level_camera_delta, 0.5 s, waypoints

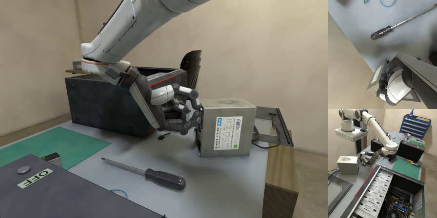R 97 172 486, 100 0 2, 0 100 3, 0, tips 24 53 155, 26 78 157, 9 61 105, -14 58 94, -31 56 84. Camera 314, 0 33 95, 100 1 0

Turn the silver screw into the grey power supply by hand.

R500499500545500501500t500503500i500496499m500501500l501500500
